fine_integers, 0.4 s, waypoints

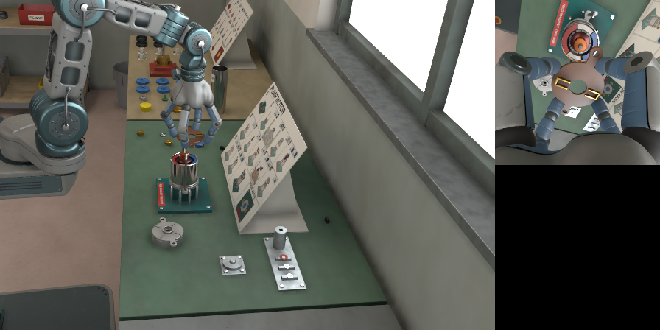R 470 -57 225, 0 0 -100, 89 -45 0, 71, tips 0 -45 157, 45 0 157, 0 45 157, -45 0 157. Base. Camera 242 -1373 919, 25 83 -50, 97 -24 8
47030,-5676,22474,26714,16460,22,7098,0,-4453,15695,4529,0,15695,0,4545,15706,-4479,0,15715,0,0,0

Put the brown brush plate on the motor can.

46215,-1663,20214,26632,16598,-13,5619,0,-3722,15561,3367,0,15437,0,3365,15449,-3337,0,15468,-6,0,-2
